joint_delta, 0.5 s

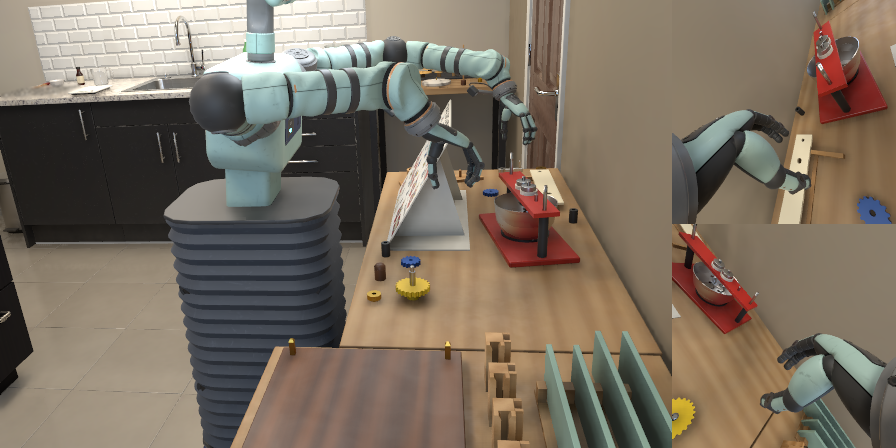R joints 34 104 -23 119 106 -61 43, 451 -368 252, 0 0 -100, 98 20 0, 46, tips 12 10 105, 20 68 106, 5 69 105. L joints 85 59 -80 68 127 -56 -11, 635 229 171, -1 0 -100, -70 72 0, 58, tips 13 -4 105, 20 -74 105, 6 -75 105. Torso joints 264. Base. Camera 414 -1453 605, -15 92 -36, 99 13 -7

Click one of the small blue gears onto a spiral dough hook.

R500501500500501500500501t500500500i500500500m500499500 L355533557514558510257501t500501500i500500500m500500500 B500500500
